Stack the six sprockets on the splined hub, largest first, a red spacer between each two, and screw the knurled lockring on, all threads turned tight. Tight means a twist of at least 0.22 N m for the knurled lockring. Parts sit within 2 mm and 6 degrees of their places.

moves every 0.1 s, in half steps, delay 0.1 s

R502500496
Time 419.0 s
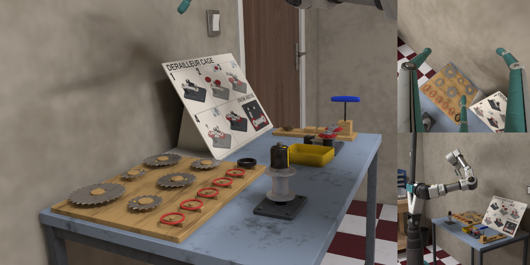C513 R478469439425565515522502598175t500404700i583548700m417548700e567471492

R503506495
R510524493496504498500e515512511
R521560492492510494500e529510518
R539602492485516489500e553508529
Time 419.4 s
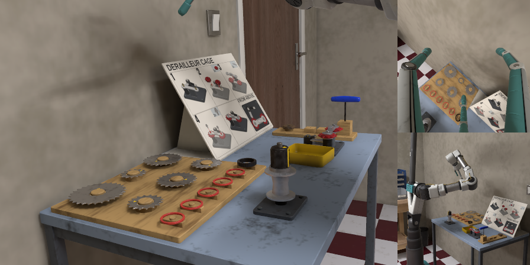C513 R478471439426565515522503597175t500404700i583548700m417548700e567471492

R563648492479524484500e572508536
R587680492471530477500e588514543
R612700493465536470500e593514542
R622696493462538467500e592518539
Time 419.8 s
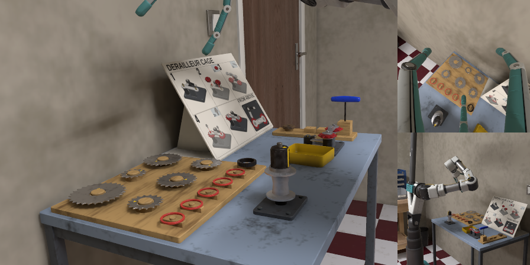C513 R488494439434573517536511593175t500404700i583548700m417548700e576470497

R621672493464536468500
R602628490471530473500e568514525
R570582491e550510517
R537540493489510490500
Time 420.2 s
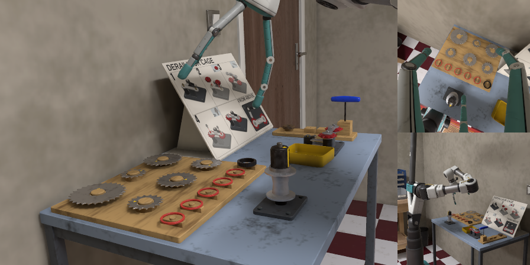C513 R507521438449585513554520581175t500404700i583548700m417548700e589473502

R514514493495504496500
hold
hold
hold
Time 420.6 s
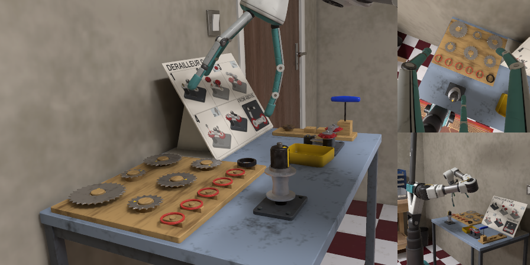C513 R510524438451587512557521579175t500404700i583548700m417548700e592472503

hold
hold
R501500494
R502500492
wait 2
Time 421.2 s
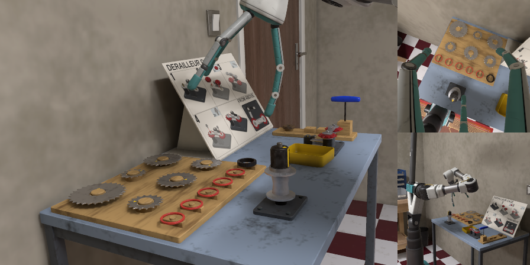C513 R510524437452587512557521579175t500404700i583548700m417548700e591472503

hold
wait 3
R486506498503498499500t500505500i495497500m505497500
R470510499503496499500t500511500i490495500m509495500
R445518500503494499500t500512500i490494500m510494500
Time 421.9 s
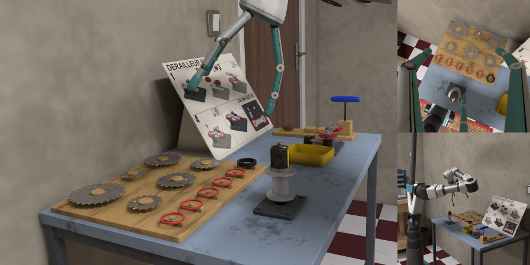C513 R510524437452587512557521580173t500407700i580546700m420546700e591472503

R421526503503494499500t500511500i491495500m510495500
R398534505504492500500t500511500i491494500m510495500
R382542506504492500500t500511500i491494500m510495500
R370548508504492500500t500511500i491495500m509494500
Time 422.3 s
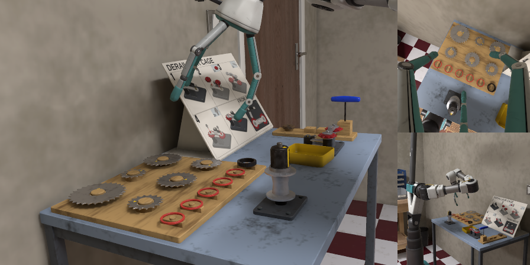C513 R497528438452587512554519582142t500423700i567539700m433539700e584474501

R369552507505492498500t500504501i494497501m506496501e426532474
R366554508503492493500t500520500i474486500m525485500e419532466
R366558508501492483500t500502500i498499500m502499500e407530454
R365562510497494474500t500513499i485491499m515491499e397534443
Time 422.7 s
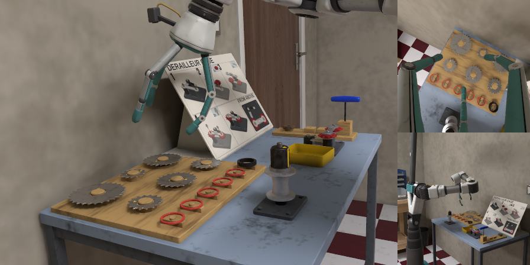C513 R476536440454588511551515585103t500439700i549529701m451528701e572478497

R368568509493494468500t500491499i512506499m488507499
R372574509492494465500i507504499
R381582508493494463500t500492500
R395586508493494463500t500498500
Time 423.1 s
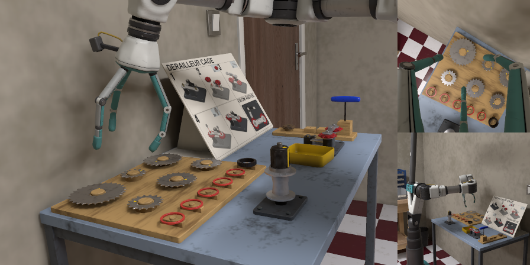C513 R456547441471595507550509586119t500433699i556532700m443533700e555482486

R411588507493496463500
R436584505493496463500
R457574502492496465500
R478558501494494475500
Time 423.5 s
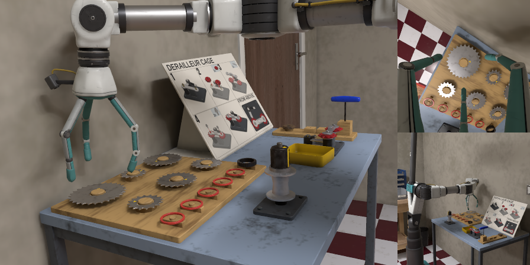C513 R443561442492600502549502587122t500433700i558533699m442534700e538489469

R492540498
R501524498
hold
hold
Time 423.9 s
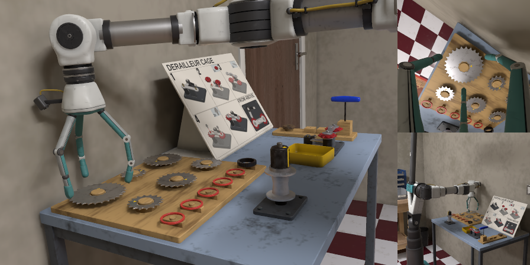C513 R442567442501600500547500588122t500433700i558533699m442534700e531493459

hold
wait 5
R505508498
R508518497
R508526497
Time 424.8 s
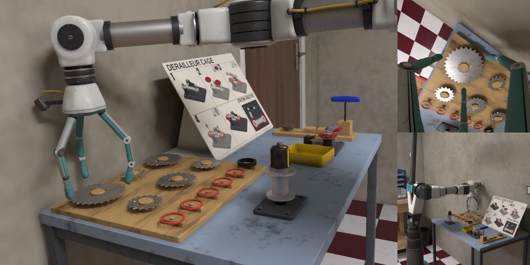C513 R442568443500600500547500588122t500433700i558533699m442534700e531493459

R505528498
R504524497
R504518497
R504512497
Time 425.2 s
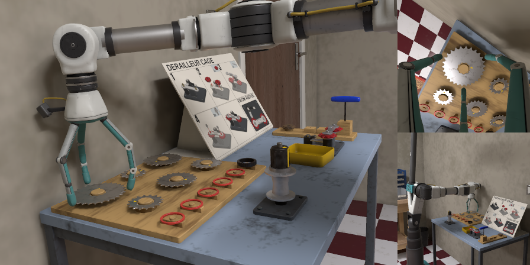C513 R442572443500600500547500588122t500433700i558533699m442534700e532495460

hold
hold
hold
Rt500505500i496497500m504498500
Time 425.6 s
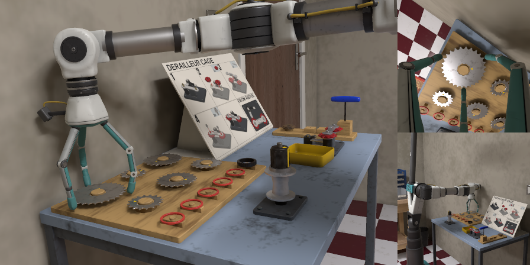C513 R442573443500600500547500588122t500433700i558533699m442534700e532496460

hold
Rt500505500i496497500m504497500
Ri498499500m502499500
Rt500506500i492496500m507496500
Rt500509500i488493500m512493500
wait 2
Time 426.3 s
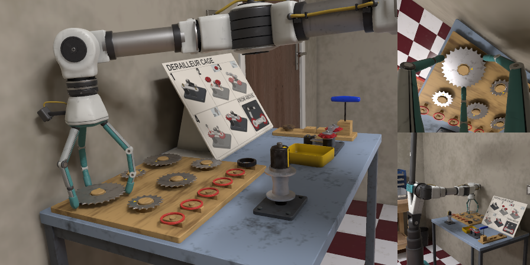C513 R442573443500600500547500588111t500439699i553530699m446531699e532496460

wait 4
R505500498
hold
hold
R504500497
hold
hold
R504492497500508500500
R504484495501518503500
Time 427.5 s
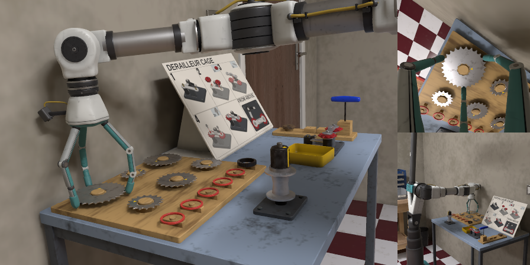C513 R442573443500600500547500588111t500439699i553530699m446531699e532496460

R506474496501530512500
R511464494502536519500
R523456493502538528500
R535450492502538534500
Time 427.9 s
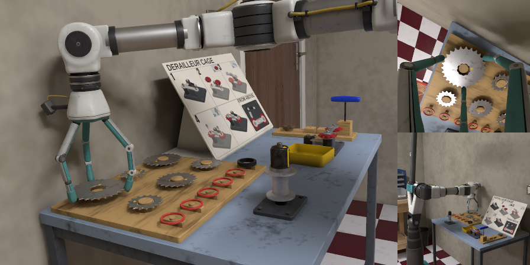C513 R443570443496600501558502582111t500439699i553530699m446531699e534494464

R550448488501536536500
R563448483498534537500
R573452481497534539500
R580454480495534539500
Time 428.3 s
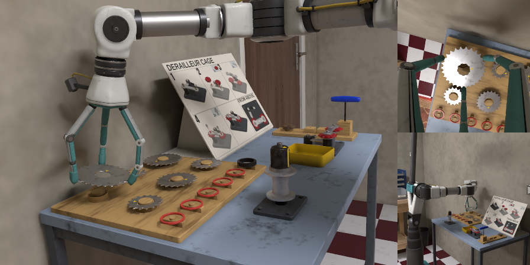C513 R447563442480598504570511570111t500439699i553530699m446531699e545490478

R585458478493534539500
R586462476490534535500
R586464476486536529500
R585466478483540523500
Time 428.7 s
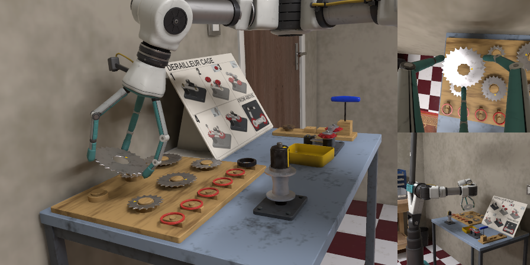C513 R459555440458591507578532554111t500439699i553530699m446531699e559488490

R585468480480542515500
R585470480478544509500
R583472479475544506500
R583474479476544504500
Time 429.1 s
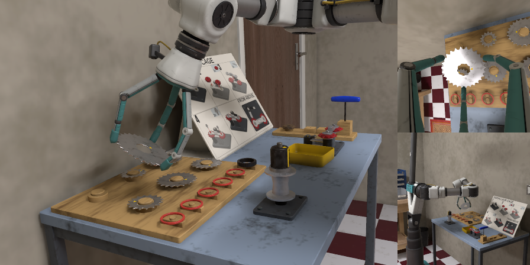C513 R470550437450586509583544535111t500439699i553530699m446531699e569488496

R585476480476544504500
R585478480476544504500
R585478478474544503500e540500519
R587480479474544503500e539498516
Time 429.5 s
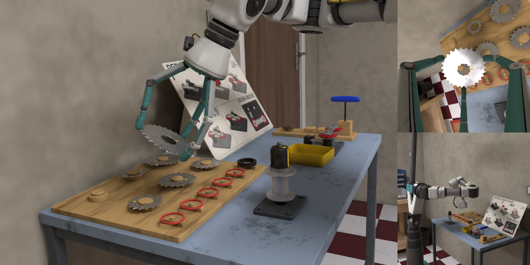C513 R483545435450586509586550508111t500439699i553530699m446531699e574487499

R585482478474544503500
R587484479474544503500
R585486478475542502500
R586486481476542500500
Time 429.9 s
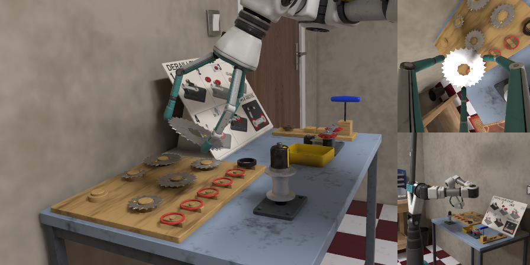C513 R496542432450586509584551480111t500439699i553530699m446531699e580486501

R585488480476540491500
R583490479475540482500
R581492478478538472500
R578496479480534466500e502494501
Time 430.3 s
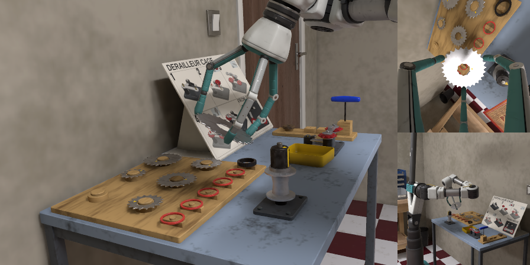C513 R512540429454588508576544452111t500439699i553530699m446531699e583486502

R574500479481534465500
R570504482484534464500
R561512482484534464500
R552520484487534463500
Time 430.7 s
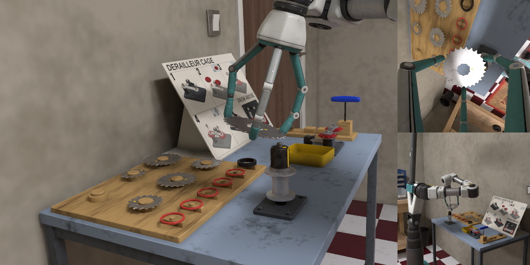C513 R525540427472596505571524434111t500439699i553530699m446531699e582485501

R536528488488536464500
R524532491489538466500
R511532494492542474500
R506530496495544482500
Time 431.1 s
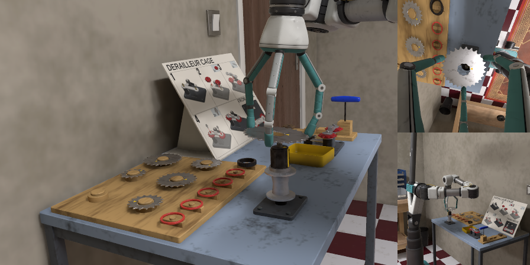C513 R533544425492600502560506420111t500439699i553530699m446531699e579487500

R503524495498538490500
R502516496500530496500
R502510496500518500500
hold
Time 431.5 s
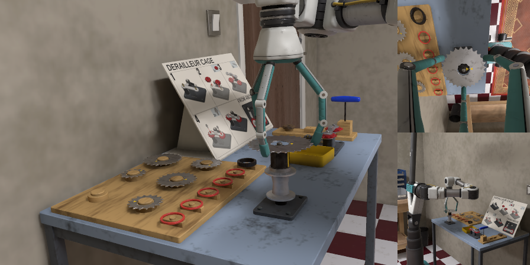C513 R534548425500600500543500410111t500439699i553530699m446531699e577490500

hold
Rm511495500
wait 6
R500500496
hold
hold
R499502493
R499504493m511493500
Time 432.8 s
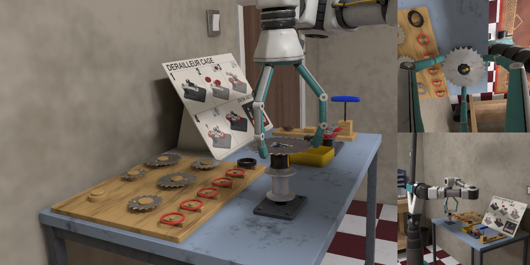C513 R534549425500600500538500408111t500439699i553530699m446532699e578490500

R499506493
R500506496
R500506496
R500508496
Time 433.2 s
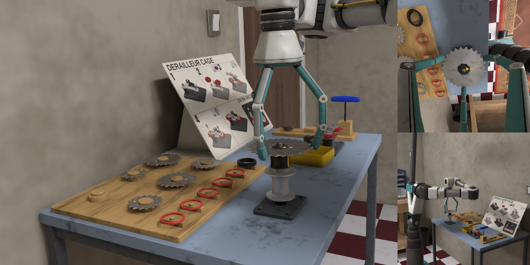C513 R534550424500600500538500408111t500439699i553530699m446531699e577491500

R500508496
R500508496
R502506496
R502506496
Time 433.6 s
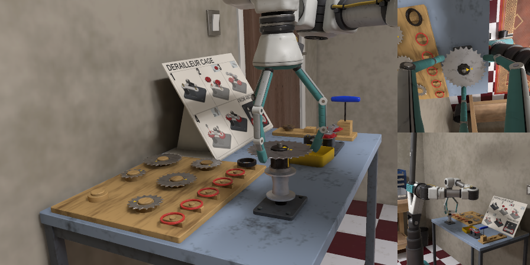C513 R534551424500600500538500408110t500439699i554530699m447531699e577491500

hold
hold
hold
R500504496
R500508496
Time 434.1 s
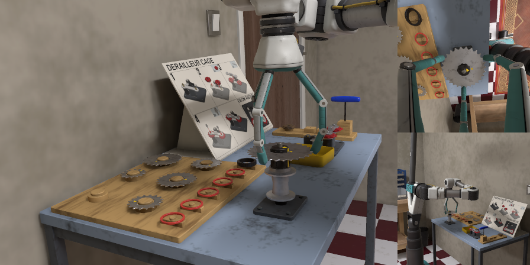C513 R534551424500600500538500408110t500439699i554530699m447531699e577492500

R500514496501500498500
R502518496
R502520496
R502522496
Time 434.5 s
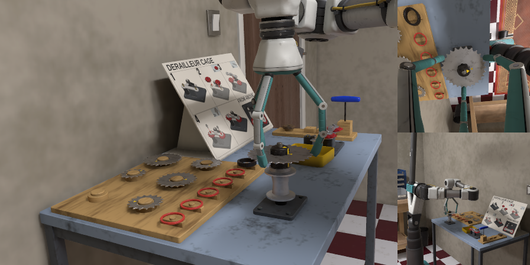C513 R534553424500600500538500408110t500439699i554530699m447531699e577493500

R502522496
R500522496
R500518496
R500516496t500506500i491496500m508495500
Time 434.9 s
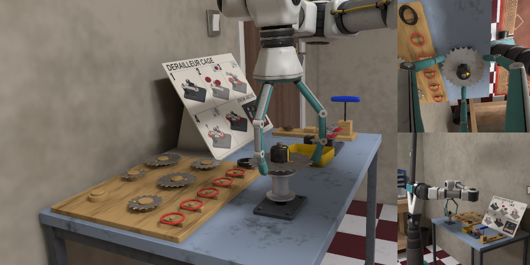C513 R534557424500600500538500408110t500439699i553530699m446531699e577495500

Rt500502500i497499500m503499500
Rt500499500i501500500m499500500
Rt500499500i501500500m499501500
Rt500498500i502501500m498501500
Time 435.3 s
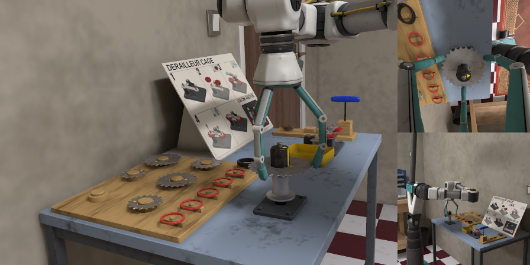C513 R534559424500600500538500408112t500438699i554531699m446531699e577496500

Rt500498500i502501500m498501500
Rt500496500i503502500m497502500
hold
hold
R502502496
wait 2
R502486496t500506500i494498500m505497500
R502470496500498500500t500512500i490495500m510494500
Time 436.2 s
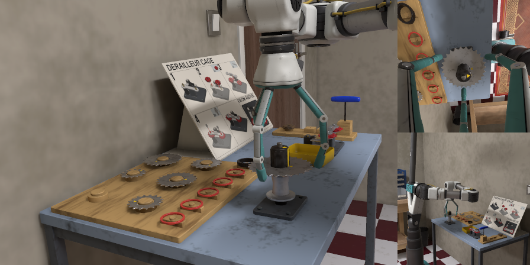C513 R534559424500600500538500408121t500433699i558533699m442534699e577496500

R502444496500496504500t500513500i489494500m511494500
R498428495500494509500t500513500i489494500m511494500e513460506
R487422490501494521500t500512500i489494500m511494500
R470428484502496529500t500512500i489494500m510494500
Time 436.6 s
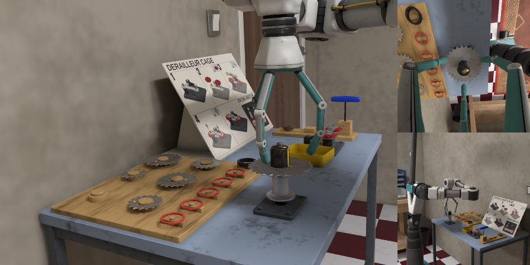C513 R534552424499600500540501408094t500447699i546527699m454527699e577492500

R440448472503496537500t500512500i490494500m510494500
R413470464503496541500t500512500i490494500m510494500
R392496456503496541500t500505500i496497500m504497500
R381516453504496539500t500511498i486491497m514492497
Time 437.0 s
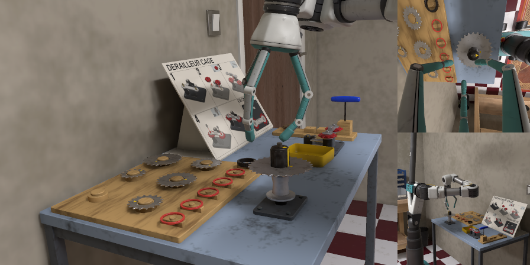C513 R523542421478598501541510409060t500465699i532519699m468519699e575486499

R378534454502496528500t500502500i499499500m501499500
R377546456502494514500t500502500i497498500m503498500
R378558458502494496500t500517496i480489495m520489495e425534454
R382568460500494482500t500500501i500500501m500500501
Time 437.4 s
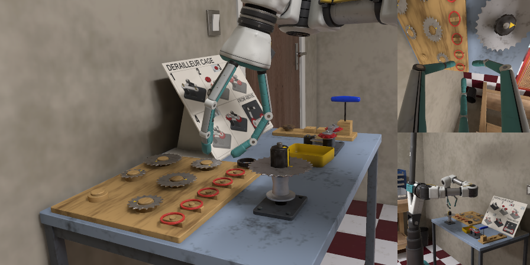C513 R503547414465594502542517411050t500469699i527515699m473516699e565488493

R395576464501496470500
R412580470500496462500t500489503
R436576477499496460500
R457568484498496462500
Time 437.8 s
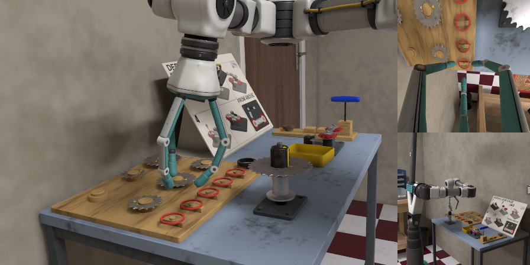C513 R487558409481598501546510412049t500469700i527515700m473516700e551493483

R476556491497496468500
R487540494499498478500
R495524496
R499512497500500496500
